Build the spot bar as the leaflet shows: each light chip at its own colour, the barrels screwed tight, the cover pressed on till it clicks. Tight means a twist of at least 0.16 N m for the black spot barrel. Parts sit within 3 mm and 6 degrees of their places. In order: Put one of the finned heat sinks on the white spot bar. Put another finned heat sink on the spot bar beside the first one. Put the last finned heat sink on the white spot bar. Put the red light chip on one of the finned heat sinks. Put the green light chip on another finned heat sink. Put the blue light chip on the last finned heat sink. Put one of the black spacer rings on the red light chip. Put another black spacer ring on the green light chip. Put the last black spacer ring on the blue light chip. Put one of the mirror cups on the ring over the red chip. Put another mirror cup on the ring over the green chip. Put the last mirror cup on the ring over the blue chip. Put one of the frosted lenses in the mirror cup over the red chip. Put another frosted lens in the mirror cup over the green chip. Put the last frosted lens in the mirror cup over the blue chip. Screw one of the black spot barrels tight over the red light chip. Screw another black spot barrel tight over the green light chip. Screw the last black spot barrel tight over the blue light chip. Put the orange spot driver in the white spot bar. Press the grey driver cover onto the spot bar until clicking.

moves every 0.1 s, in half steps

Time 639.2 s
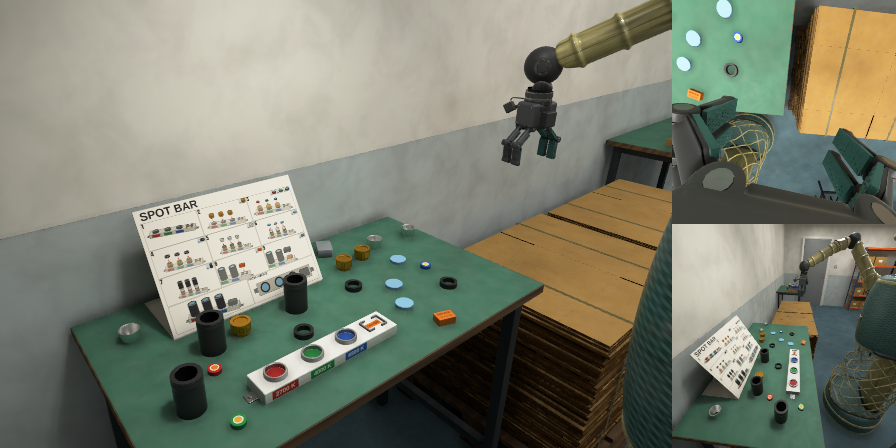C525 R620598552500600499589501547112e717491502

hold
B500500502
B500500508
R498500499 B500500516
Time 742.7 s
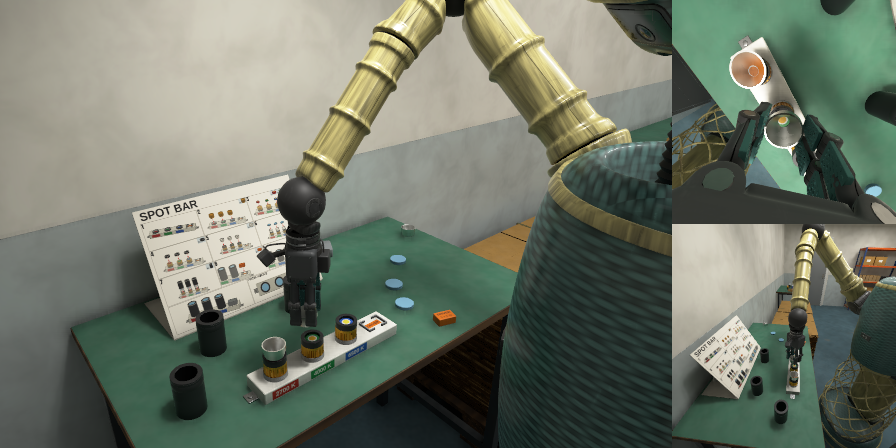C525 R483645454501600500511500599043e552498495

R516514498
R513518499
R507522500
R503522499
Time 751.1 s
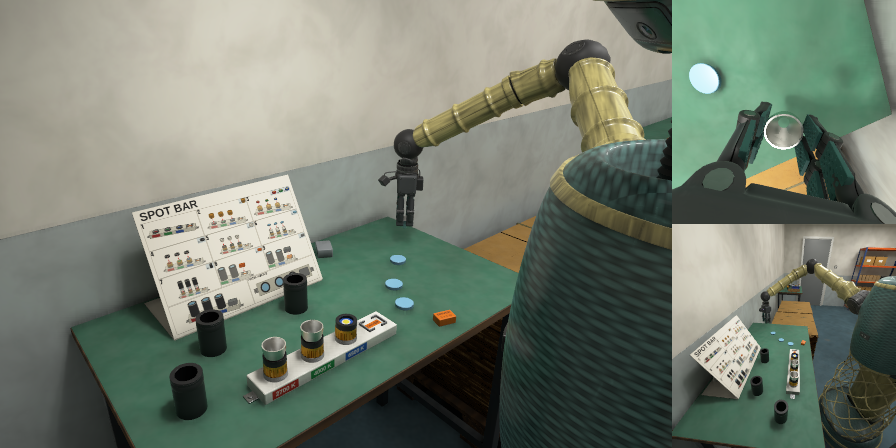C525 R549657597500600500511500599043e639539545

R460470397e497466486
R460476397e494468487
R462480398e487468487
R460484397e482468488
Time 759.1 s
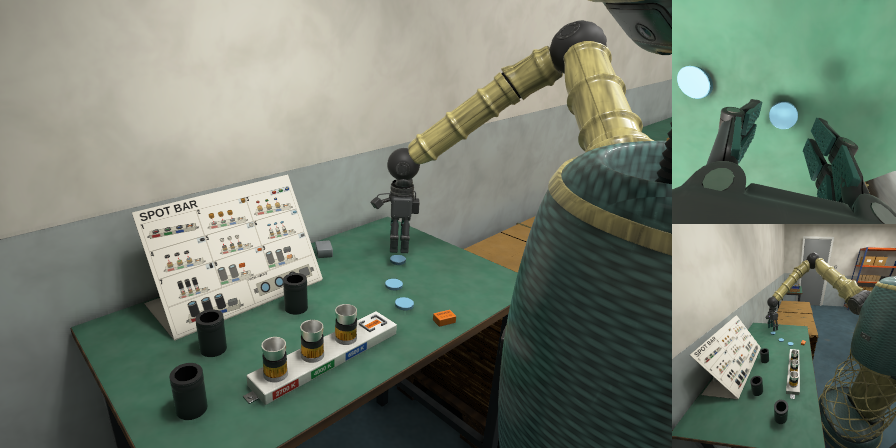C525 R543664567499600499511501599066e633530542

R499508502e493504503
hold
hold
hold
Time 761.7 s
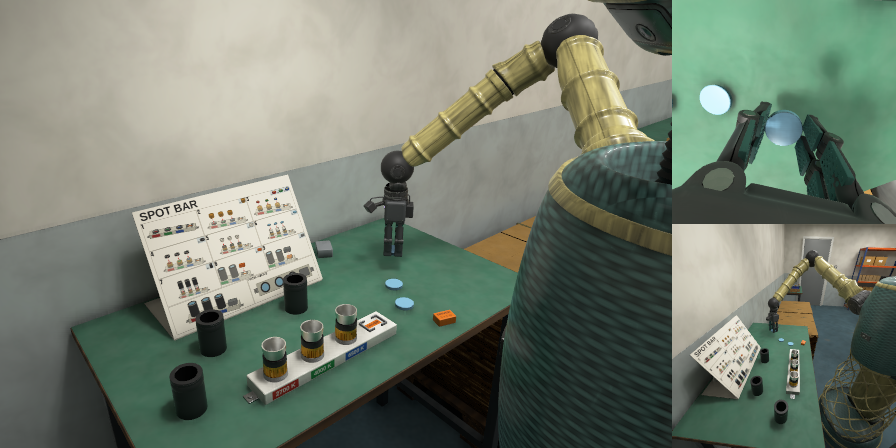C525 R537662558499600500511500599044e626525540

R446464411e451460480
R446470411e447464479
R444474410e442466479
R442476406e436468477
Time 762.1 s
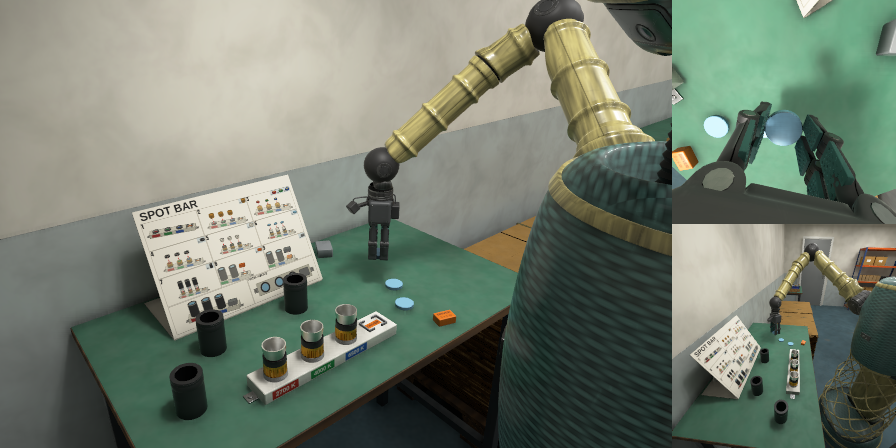C525 R524654537500600501511499599044e613516535

R442476406e434470476
R442478406e434472473
R444478407e433474470
R445478409e434474469
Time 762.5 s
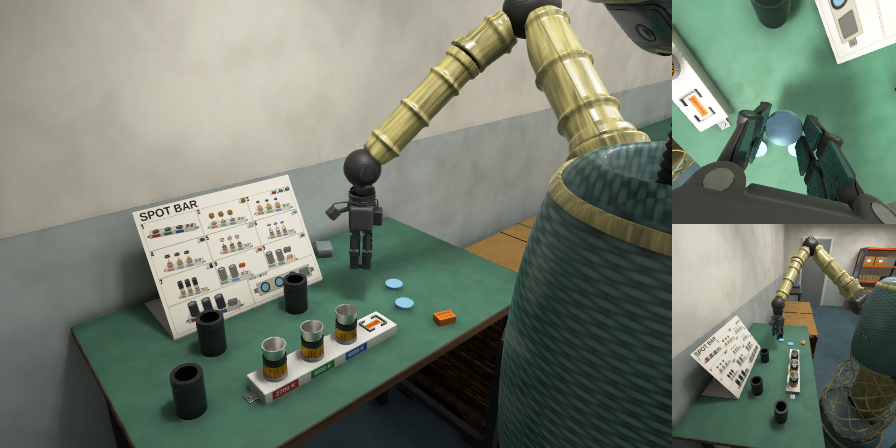C525 R513650519500600501511499599044e598509528

R444478407e432474465
R444478407e433478463
R444478407
R444478410
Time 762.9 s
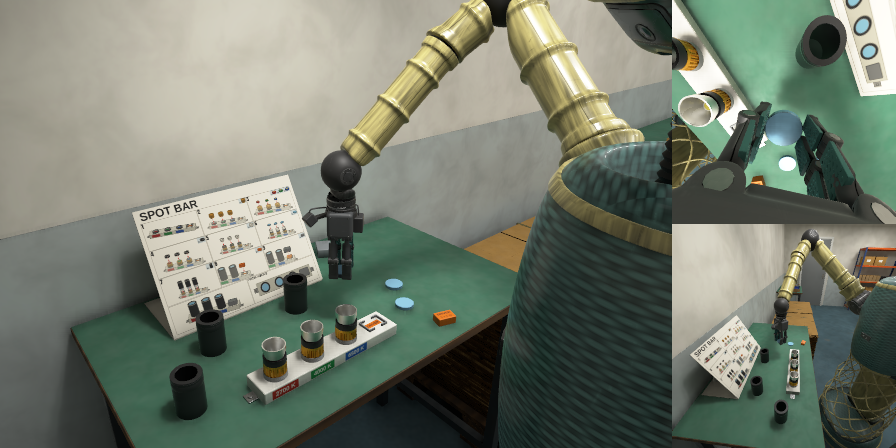C525 R501645499500600501511499599044e582503519

R443478409e437484458
R444478407e441488459
R445478409e442488454
R445478409
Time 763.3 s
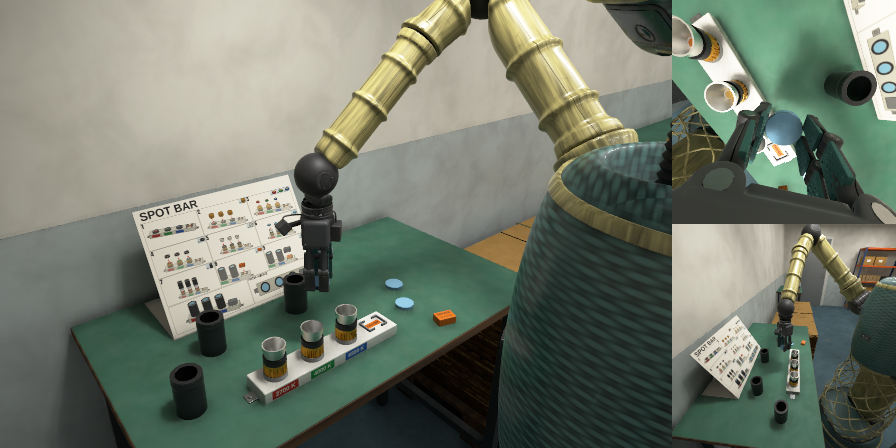C525 R487640476501600501511499599044e567499508

R443478409
R443482409e441496451
R443488409
R445494409
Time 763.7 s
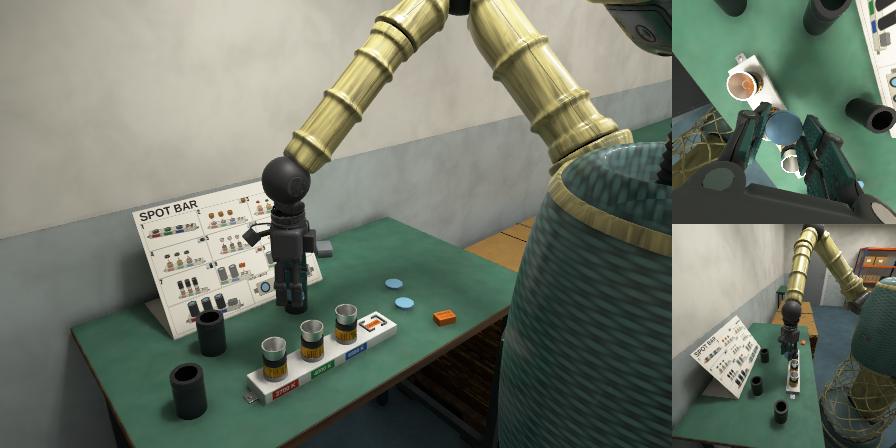C525 R475636456501600501511499599044e553497496

R450504416e440508453
R458516429e447514465
R473522458e462514475
R488524482e476512486
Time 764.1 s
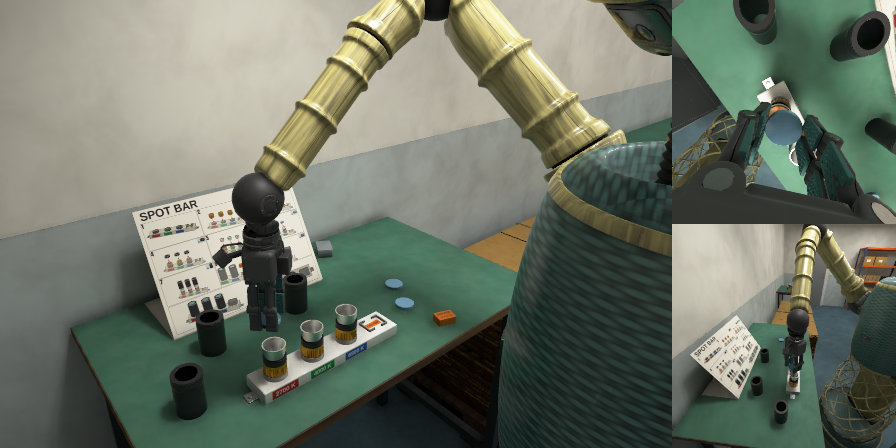C525 R466638442501600501511499599044e541500486

R496516495e489506498
R498506499499500502500e497500501
hold
hold
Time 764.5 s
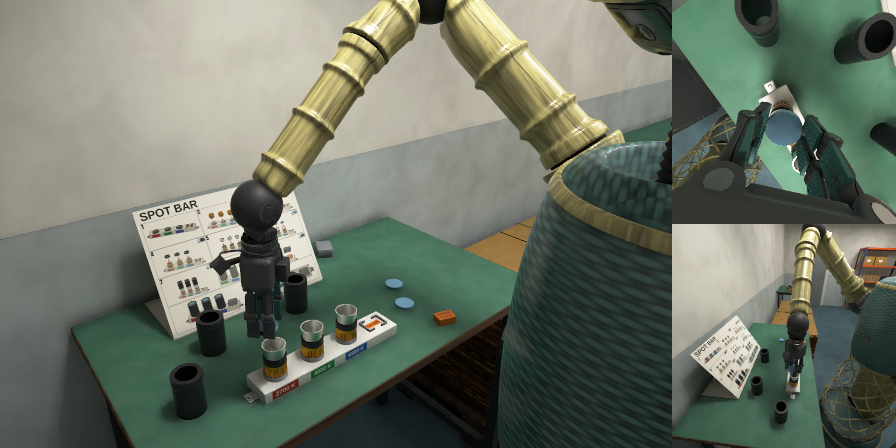C525 R465641441500600500511500599044e539500486

hold
R507504500
R514510500
R516516498
R513520499
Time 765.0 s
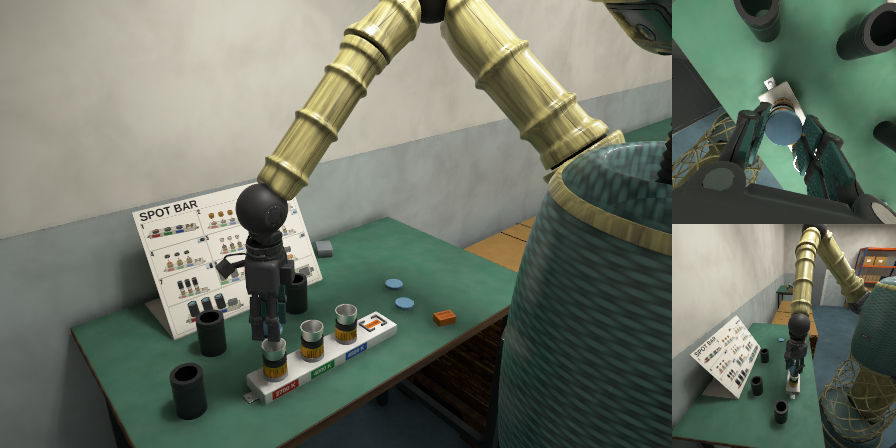C525 R467643440500600500511500599044e539500485

R508522498
R504520498
R500518500
R498516499
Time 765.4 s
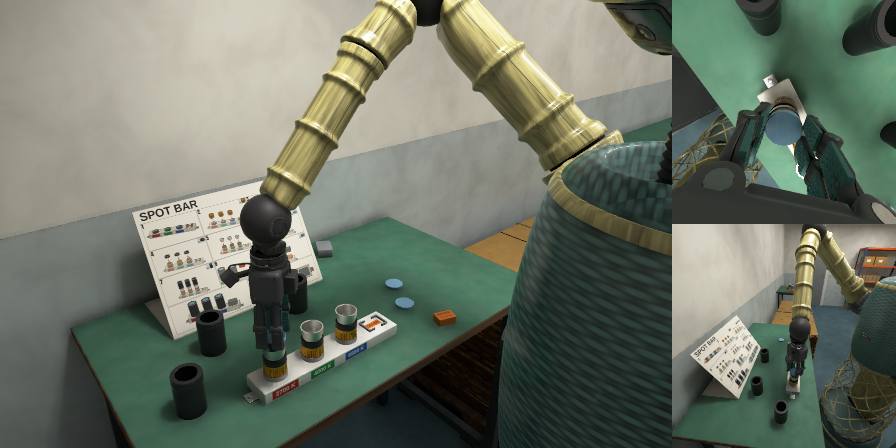C525 R468647440500600500511500599044e536501484

R498516499
R500514500
hold
hold
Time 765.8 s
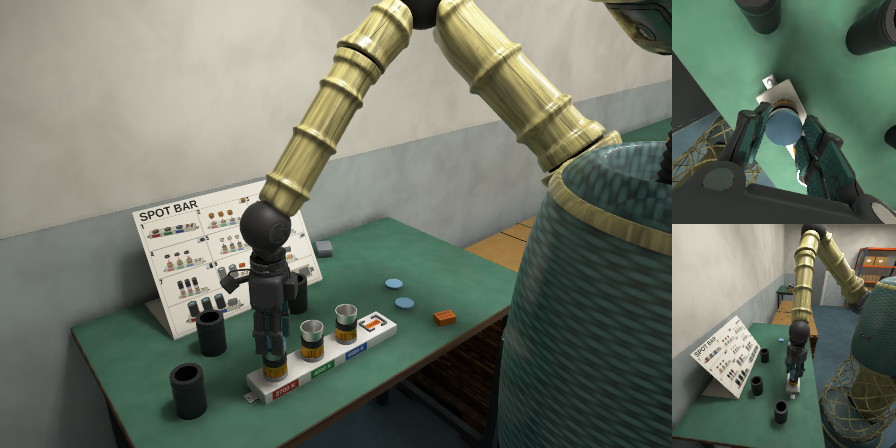C525 R468650440500600500511500599044e535503483

R500502500500498500514
hold
R500500500500500500500
hold
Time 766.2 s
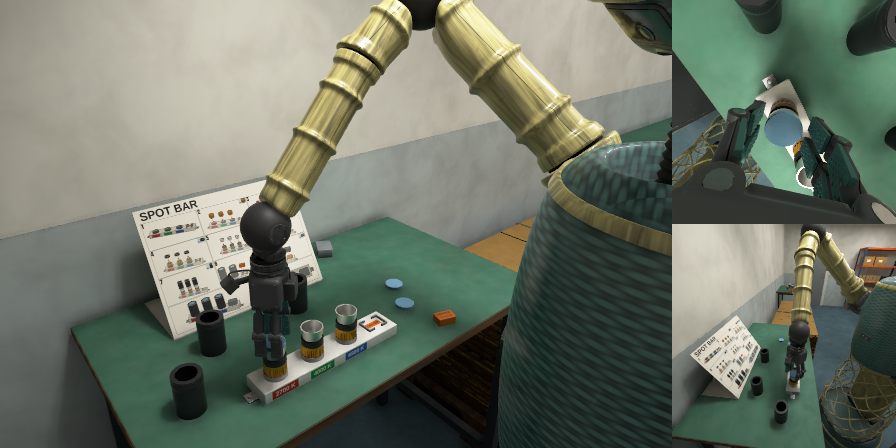C525 R468650440500600500510500599058e535503483

R501496498500500500508
R502482501
R504466505
R516458520e540482527
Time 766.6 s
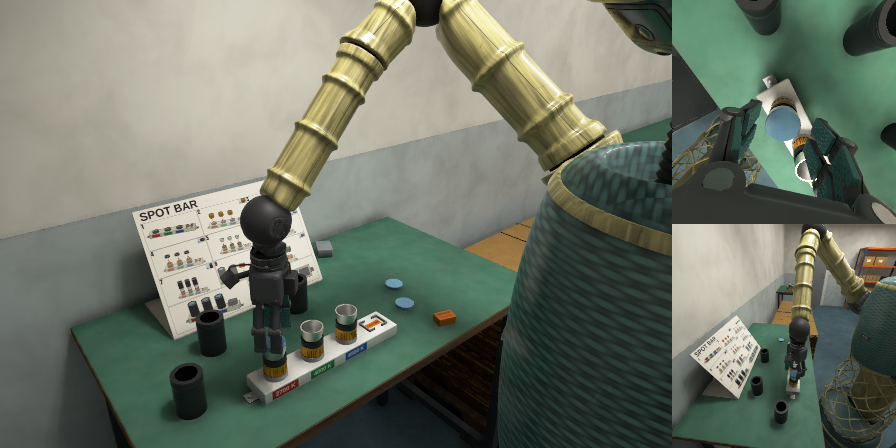C525 R468646441500600500510500599066e538501484

R530462542e553482540
R545472563e564482548
R556484578e572486555
R562492584e572492558
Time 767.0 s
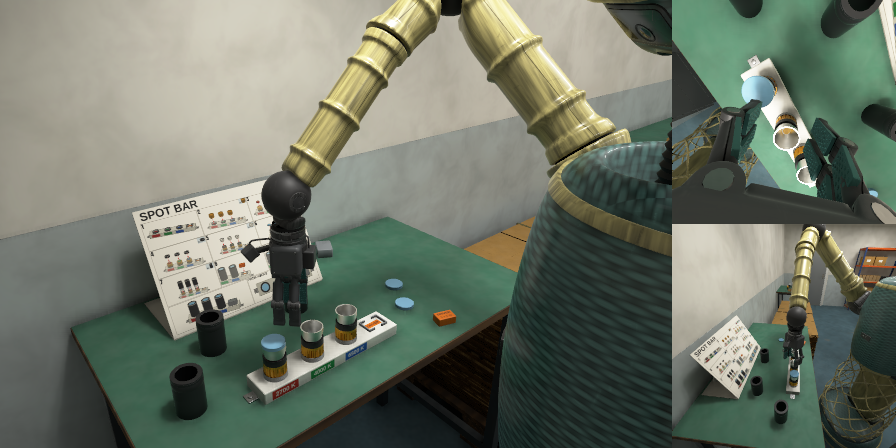C525 R478640454499600500510500599066e552497495

R563500585e572496555
R562504587e571500552
R562506587e571504552
R562508587e572506550
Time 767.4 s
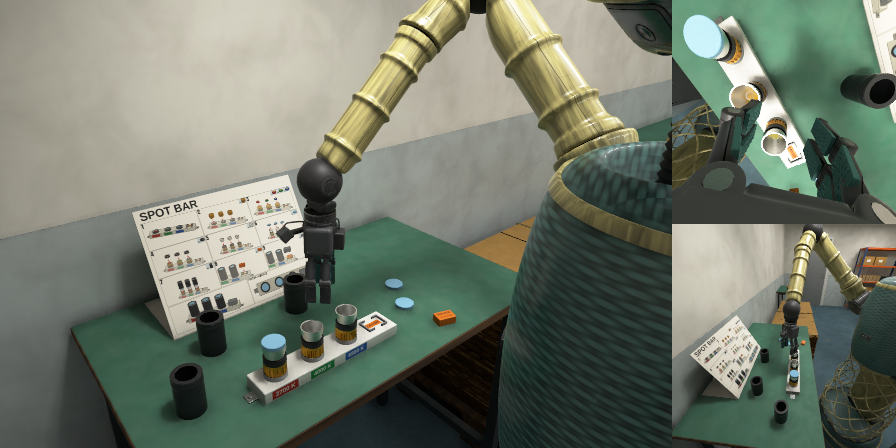C525 R490641470499600499510501599066e568497507

R563510585e573508546
R562510587e575510543
R562508587e578512542
R562508587e579514540
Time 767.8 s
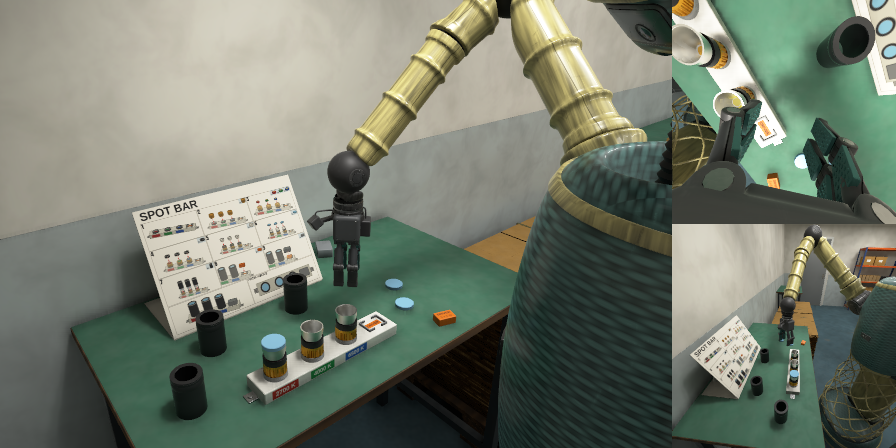C525 R506643491499600499510501599066e586500518

R562508587e579516536
R563510585e579520533
R562512587504502498500e578522530
R561518586e572526529
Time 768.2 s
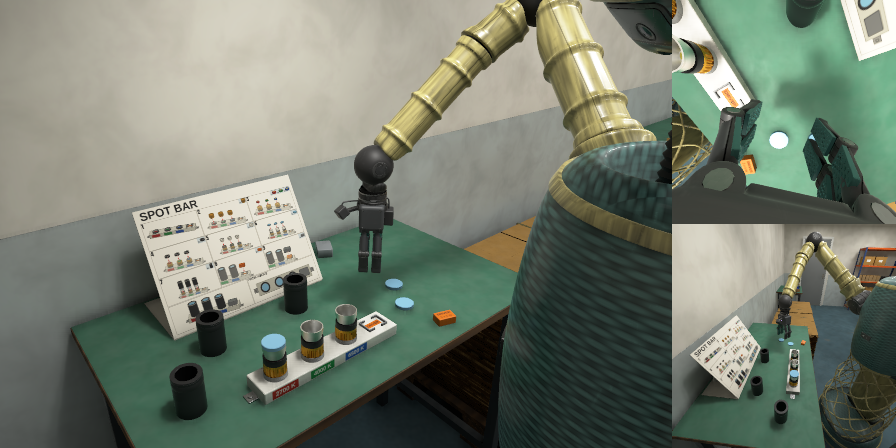C525 R520645510499600499511501599066e605505526

R560526583501500498500e566528527
R556536578e553530525
R550546569e537532524
R538554554e514532522
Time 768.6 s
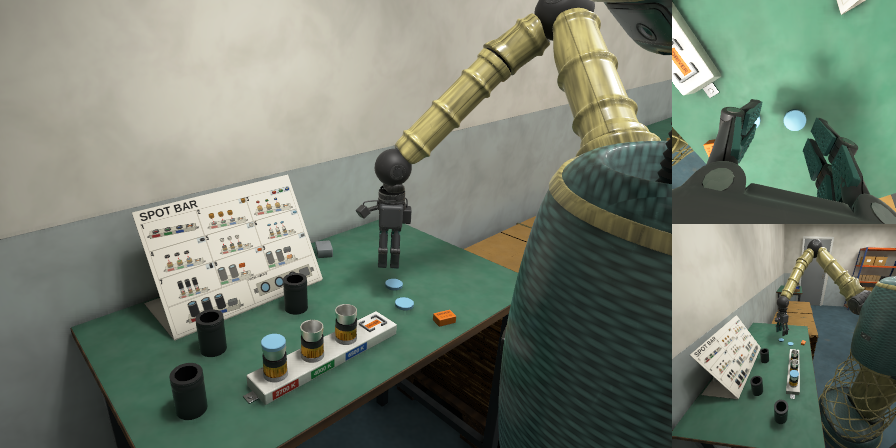C525 R532653527499600499510501599066e619512532

R525558538e495528518
R514550522e483522515
R506534509e482512509
R502516501e486504503
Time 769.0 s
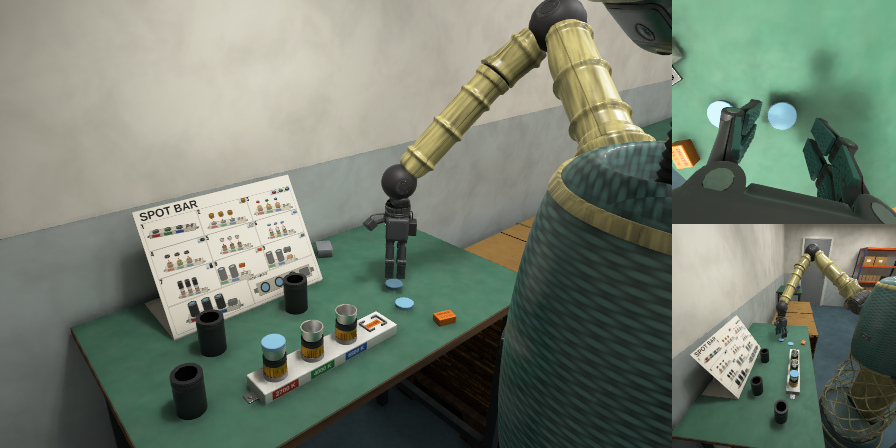C525 R536664532500600499511501599066e617518536

R498504499e493500500
Re497500501
hold
R500502500
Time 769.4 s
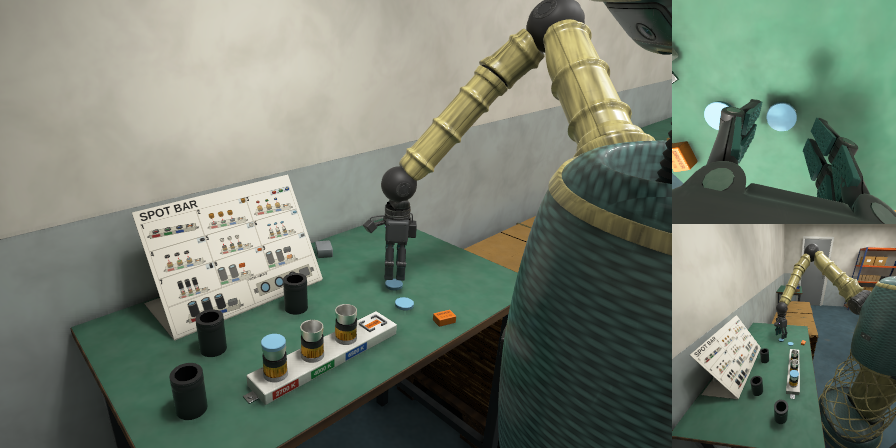C525 R536665532500600499511501599066e616518536

R499512497
R499522494
R498530496
R499532497e476516508
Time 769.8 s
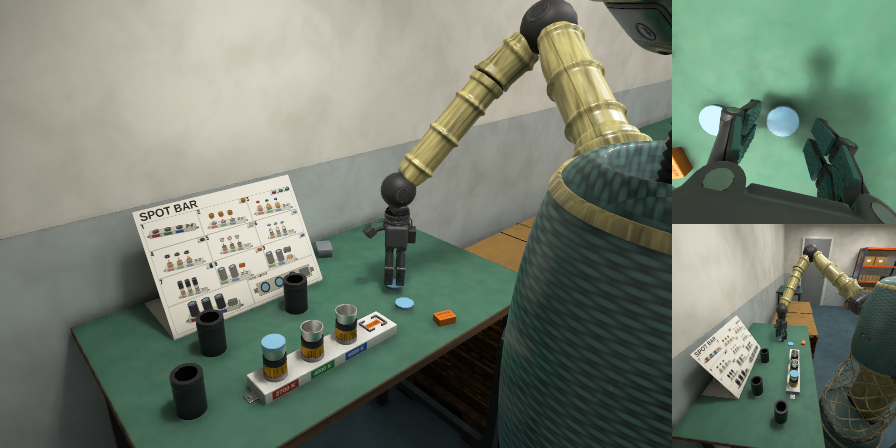C525 R536669532500600499511501599066e612519537

R499528497e481514507
R499520497e487510506
Re496504502
hold
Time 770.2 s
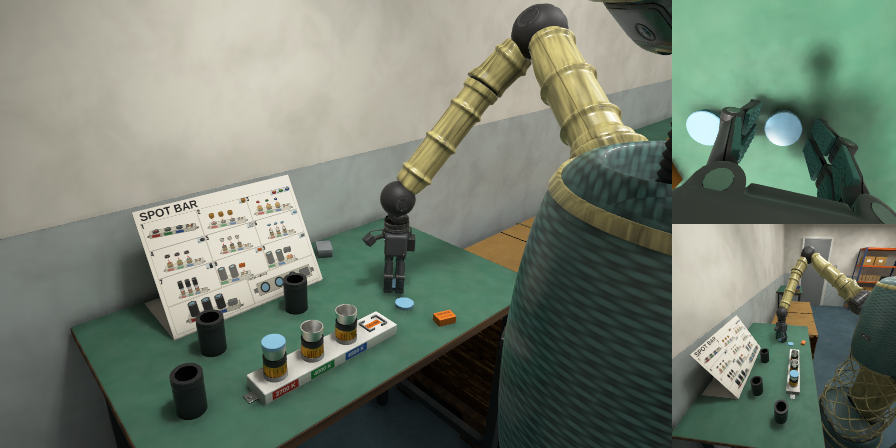C525 R536674532500600499511501599066e609521538

R501500498500500500472
hold
hold
hold
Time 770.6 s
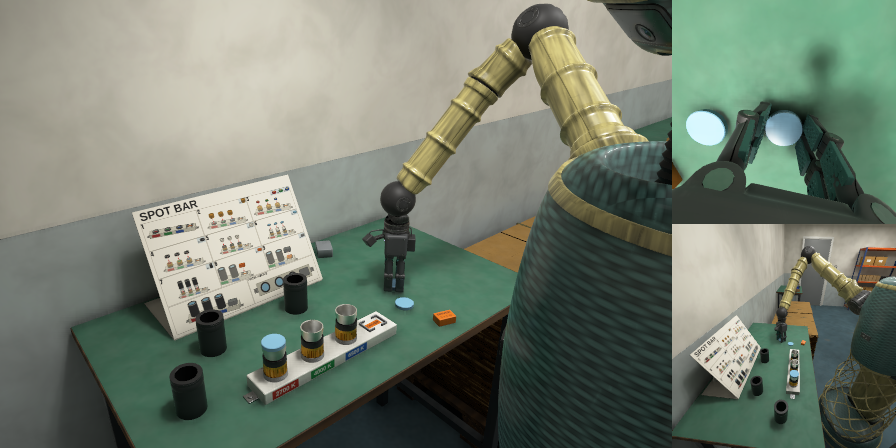C525 R536674532500600499511501599044e609521538

hold
hold
R500496500501500498493
R498480499501500498504
R494462494e523484491
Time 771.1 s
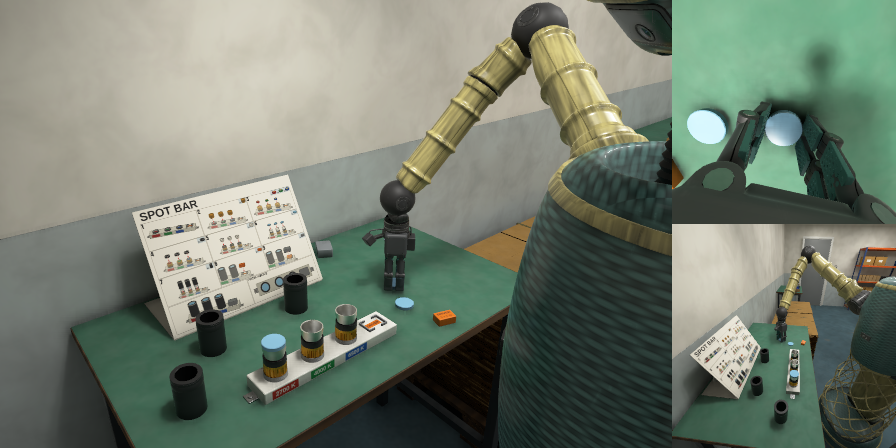C525 R536672532500600500511500599044e609520538

R485446476e517474485
R473440458e500464478
R458440441500500500500e477460473
R449448425e462462470
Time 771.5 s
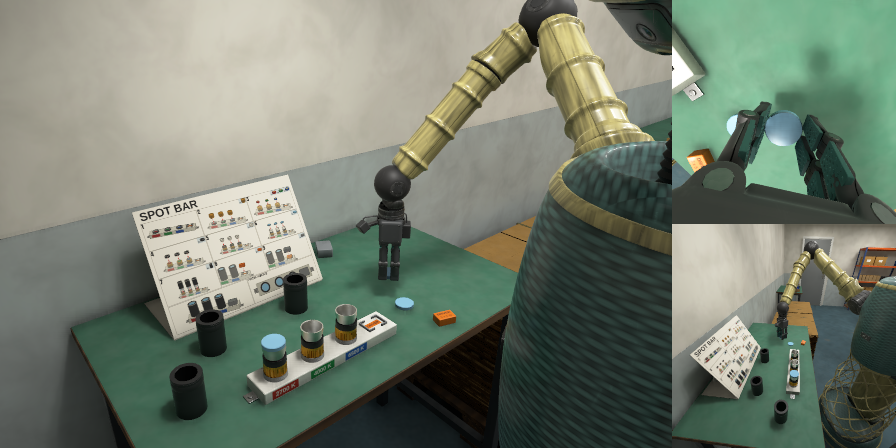C525 R530660523500600500511500599044e609513533

R445454420e452464468
R446460419e449468469
R446464419499500502500e446472469
R443466416e443474467
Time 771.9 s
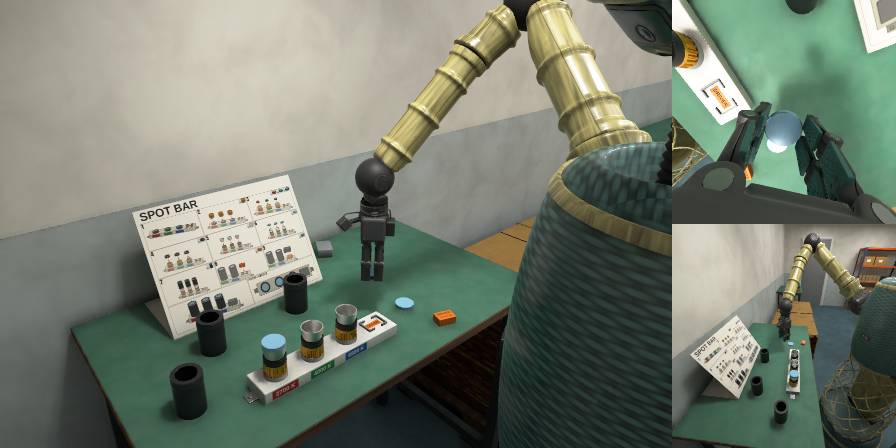C525 R518651506500600501511499599044e597505525

R441468415e439476465
R441468415e441478463
R441468415e443480462
R441468415e443480460
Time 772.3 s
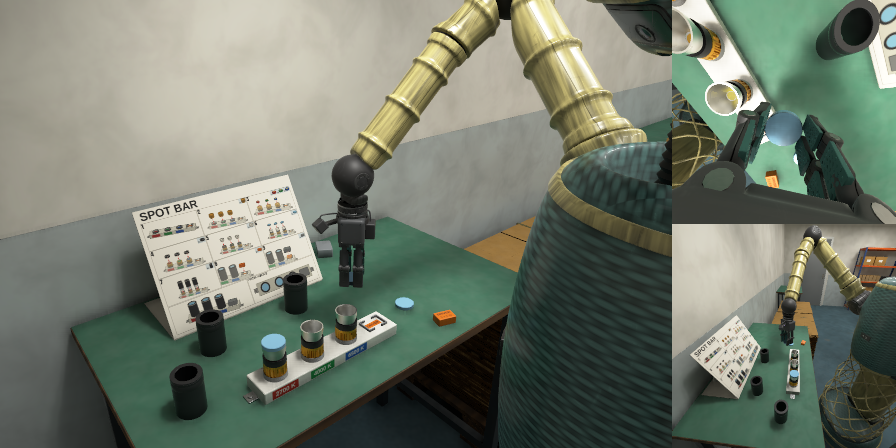C525 R507645490500600501511499599044e583499516

R443470416e443482460
R444472415e444486458
R442476414e441488456
R443482416e439492455
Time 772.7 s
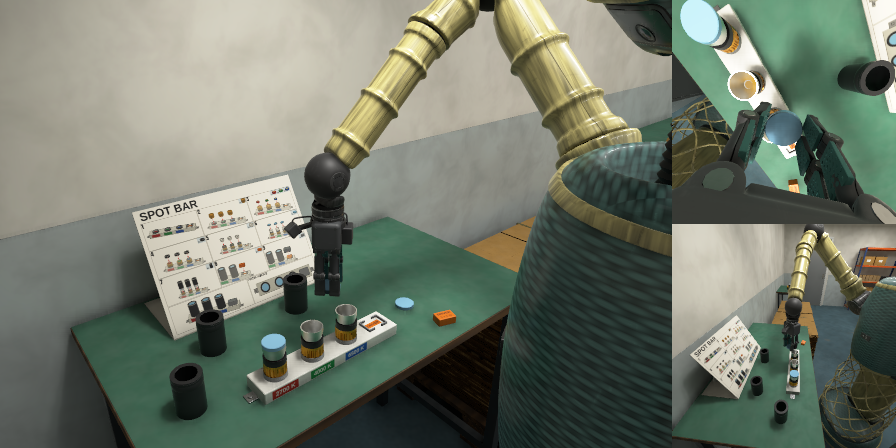C525 R493638469501600501511499599044e569495505

R447496424e439498457
R455508434
R470518458
R486520481
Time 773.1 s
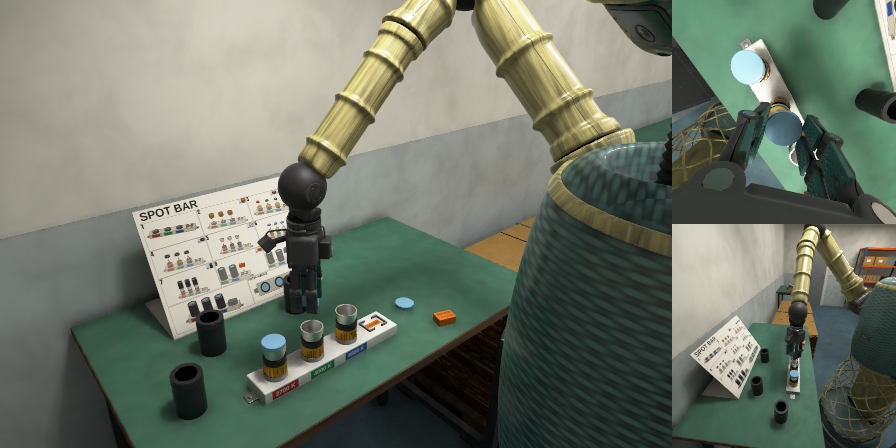C525 R484638456501600501511499599044e556496496

R497516493
R498506499499500502500
hold
R500500500
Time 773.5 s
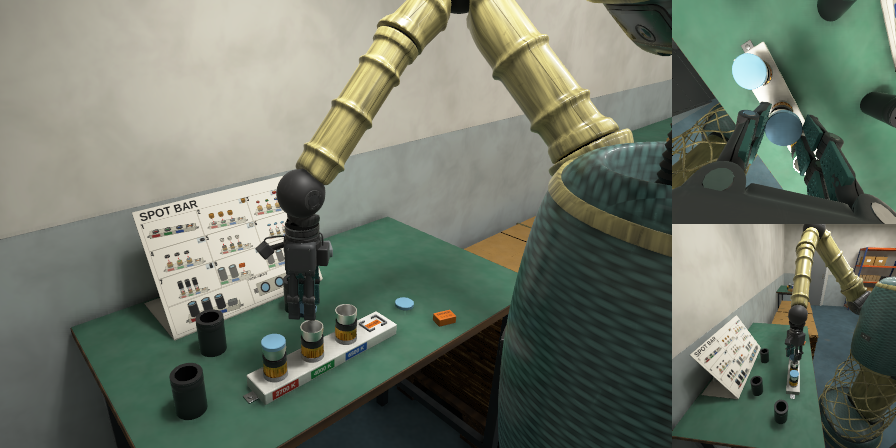C525 R482641454500600500511500599044e554496496

hold
hold
R507504500
R514510497
R516514498
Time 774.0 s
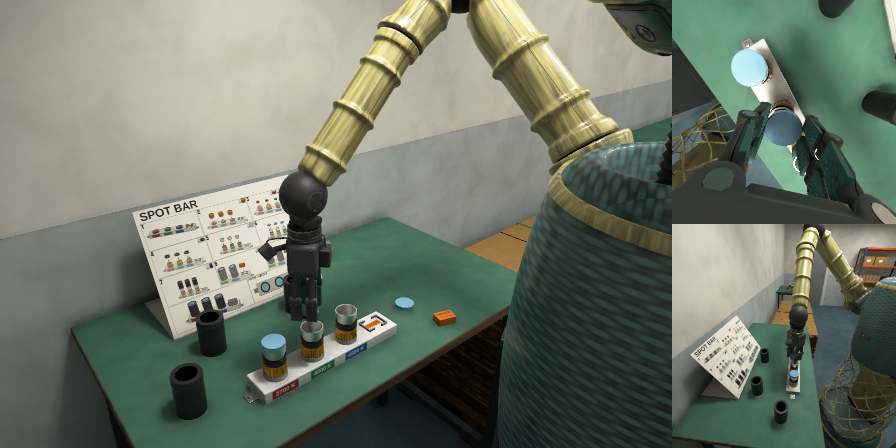C525 R483642454500600500511500599044e554496496

R513518499
R506522499
R501522498
R500518500e488512504
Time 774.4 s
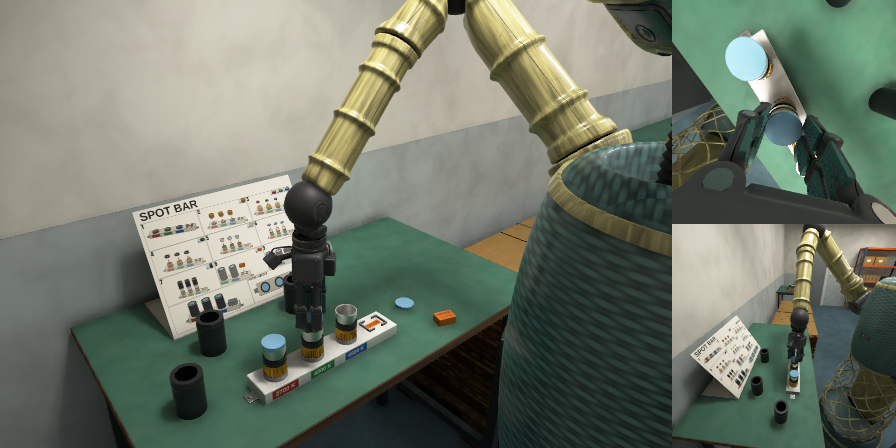C525 R486646454500600500511500599044e551497494

R500516500
R500516500
R500514500
hold
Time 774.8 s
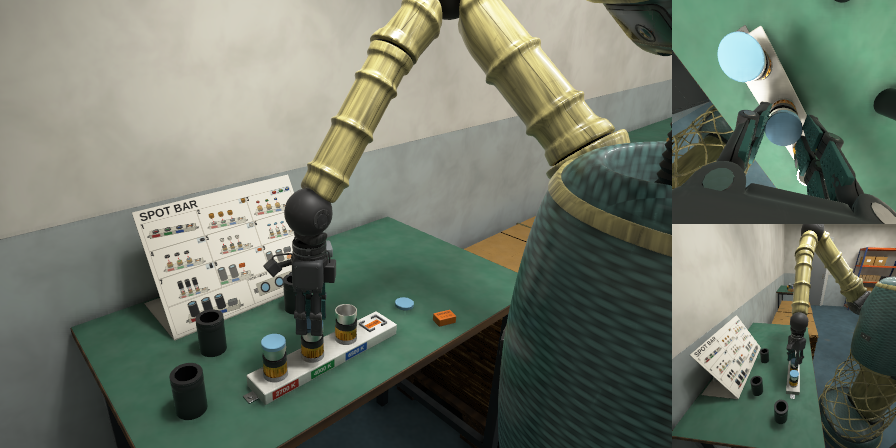C525 R485650454500600500511500599044e549499495

hold
hold
hold
R501502498500500500514
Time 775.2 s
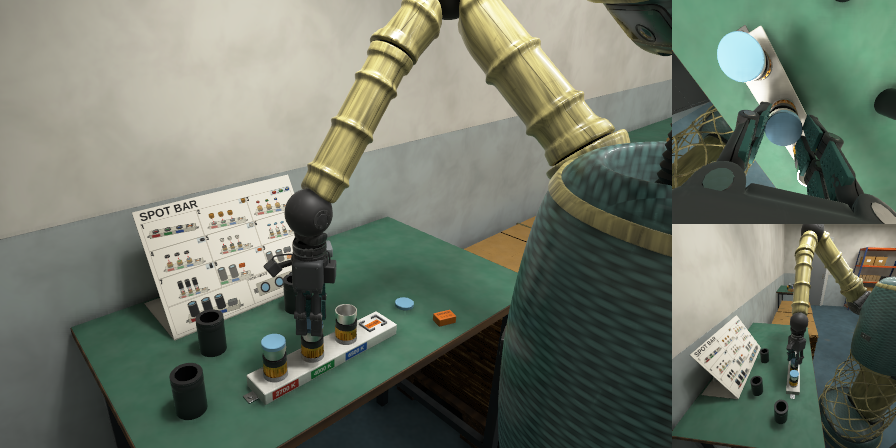C525 R486650454500600500511500599044e549499495

hold
hold
hold
R500490500500500500508
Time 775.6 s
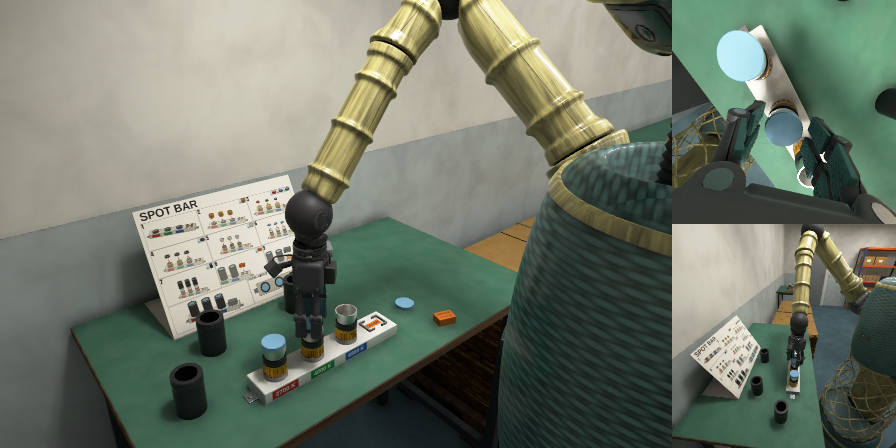C525 R486650454500600500511500599058e549499495

R502472501
R509462511
R526460527
R544468546e568486538
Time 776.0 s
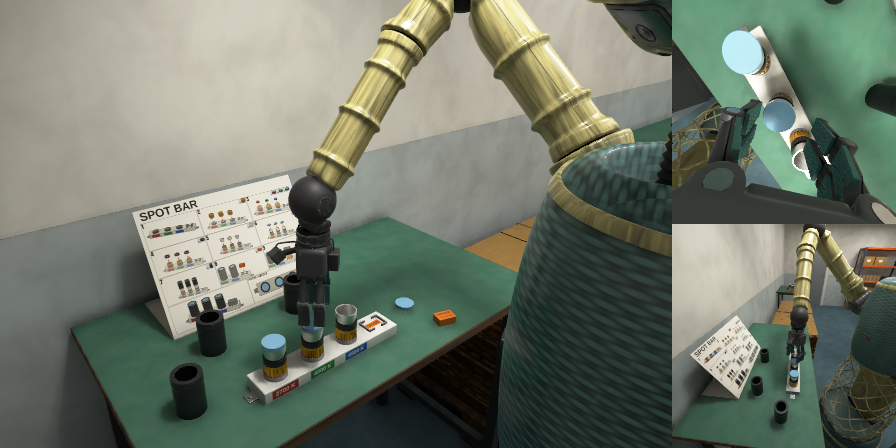C525 R488643457500600500511500599066e557496497

R561480564e581492549
R571492574e585496549
R573502575e580500546
R571506574e579504543
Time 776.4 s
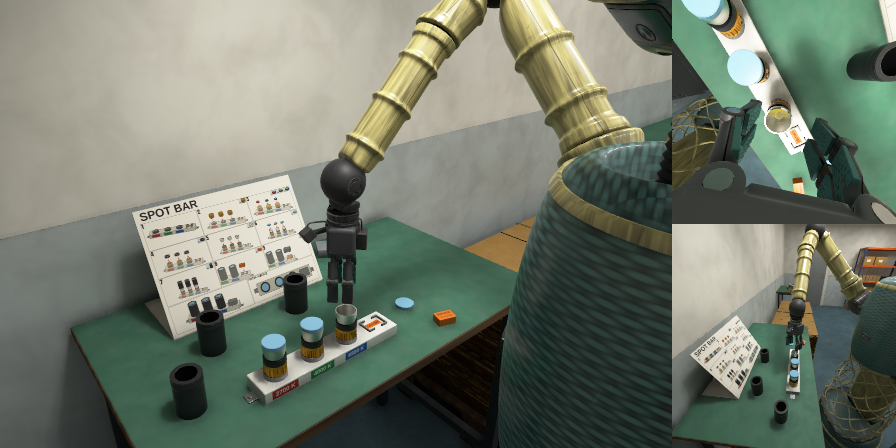C525 R503641472499600499511501599066e576494508

R573510575e580506539
R572514576e580510539
R572516576e578514538
R571520574e576516534
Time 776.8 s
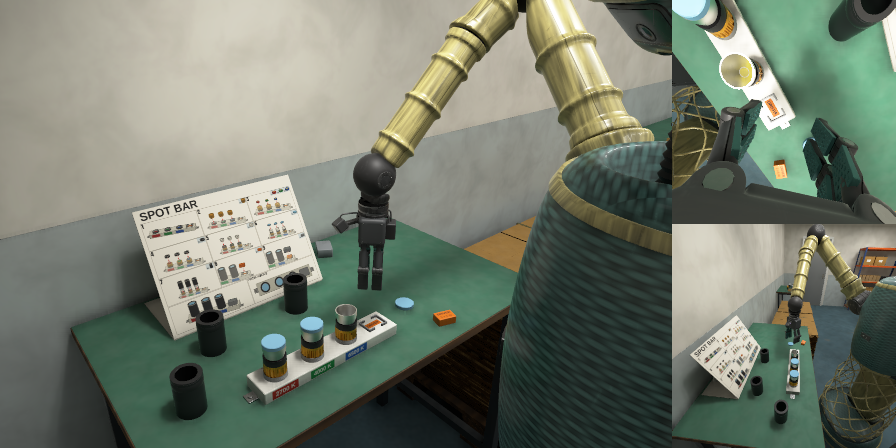C525 R519644489499600499511501599066e595497517

R570526573e569518529
R566536570504500498500e559522527
R564546566e544524527
R554554555
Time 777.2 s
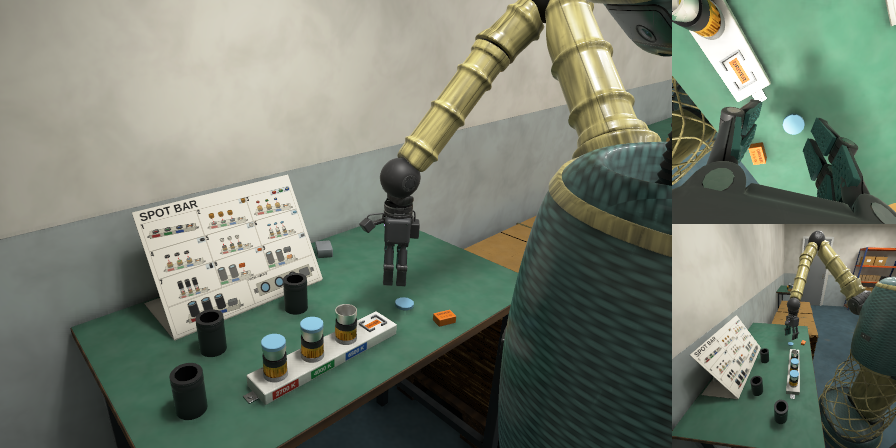C525 R534652503499600499511501599066e609503525

R538560540501500498500
R522556524e477524516
R511544512e475518512
R505526503e478510507
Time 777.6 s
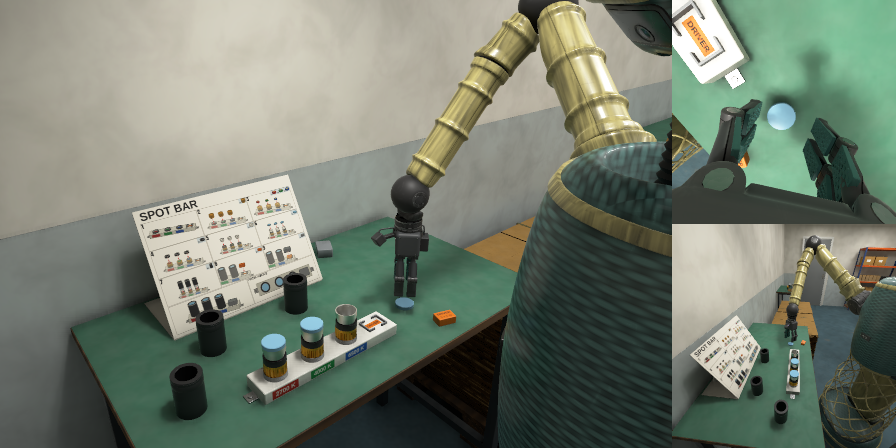C525 R540664510500600499511501599066e607508529

R500510500
hold
hold
R501510496
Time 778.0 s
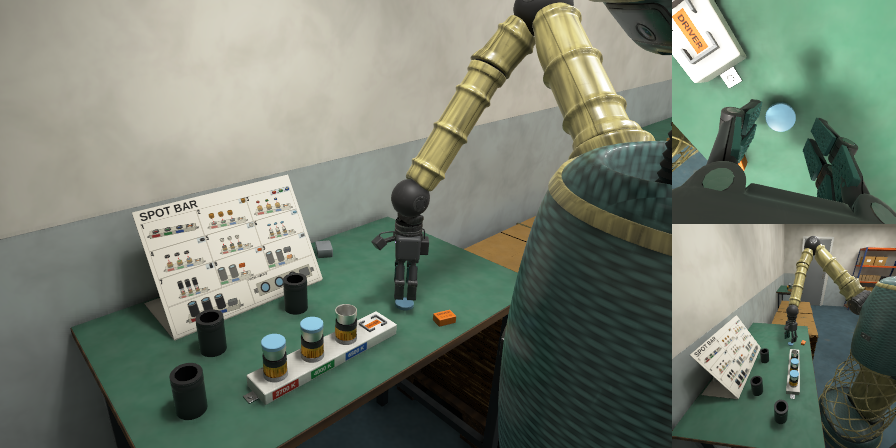C525 R540665510500600500511500599066e605508529

R500524493
R499532494
R498532496
R501526498e478516507
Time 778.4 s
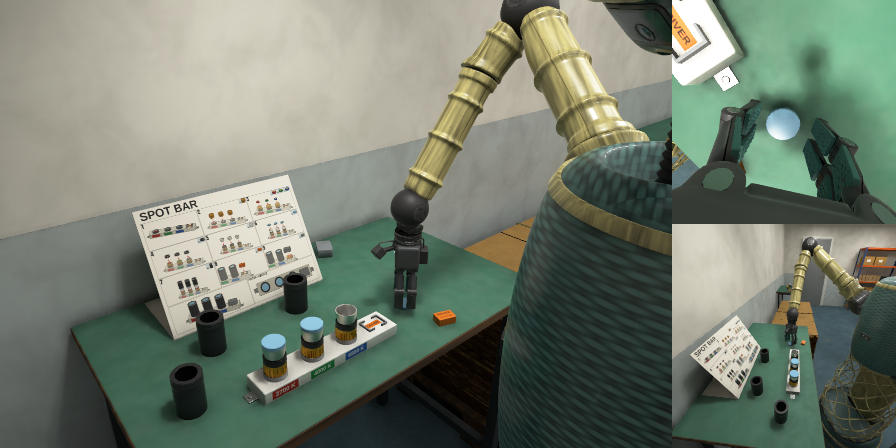C525 R540671509500600500511500599066e598511530

R501518498e488514507
R501508498e495508504
R499502497
hold
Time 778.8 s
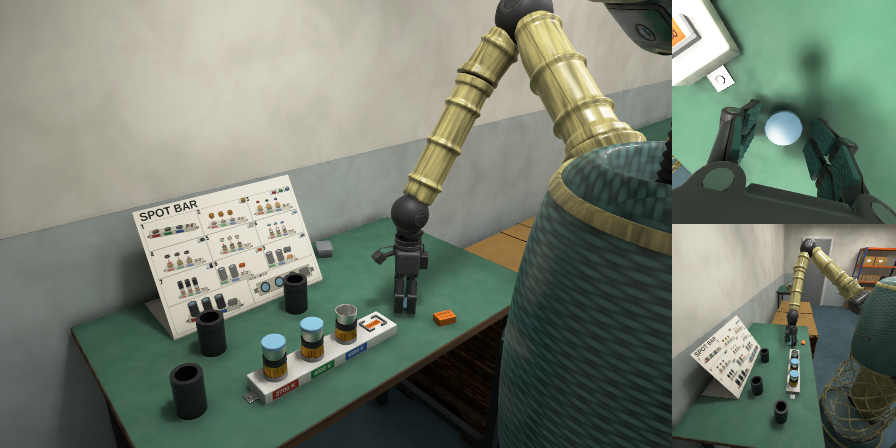C525 R540674508500600500511500599066e597513531

R500500500500500500472
hold
hold
hold
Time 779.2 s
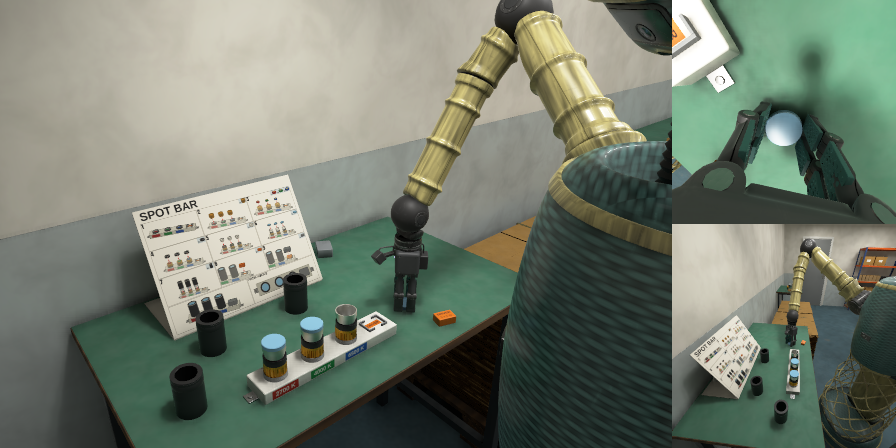C525 R540674509500600500511500599044e597513531

R499496497
R499480497
R496462495500500500493
R483440482500500500504e528470480
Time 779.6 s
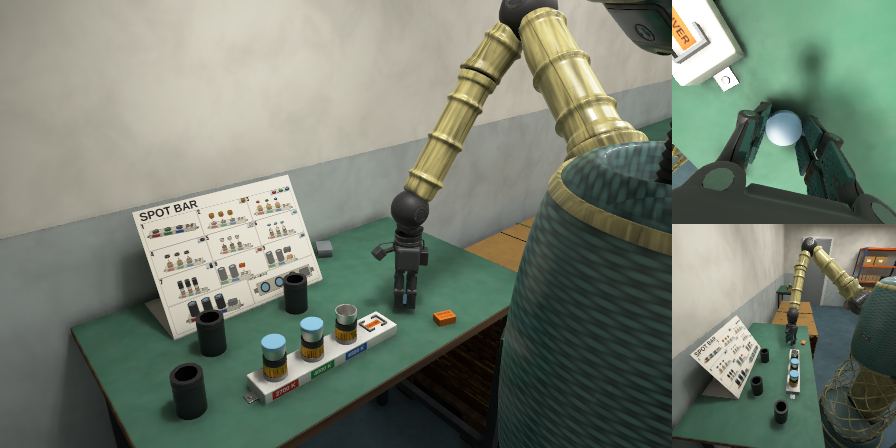C525 R540670508500600500511500599044e599510530

R466426465e519464474
R451426451e498464470
R442434442500500500500e481468468
R438442437e471472468
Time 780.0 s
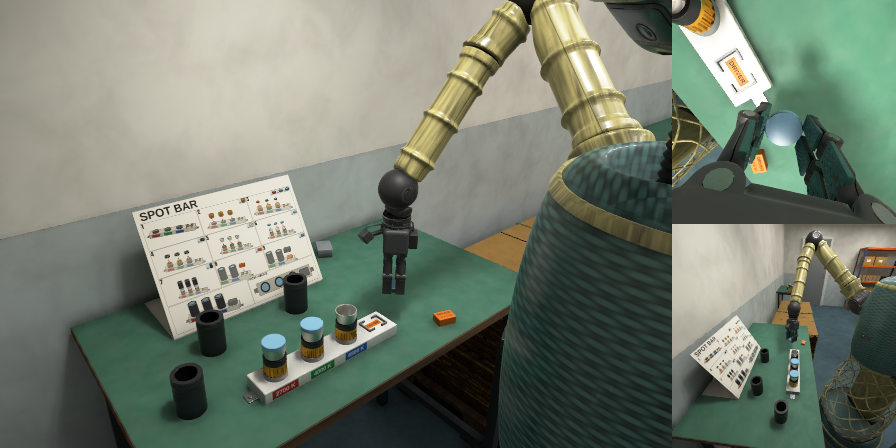C525 R530654499500600501511499599044e599502523

R436444434e465476470
R436448434e461478469
R431452430e454480467
R429458429e449484469
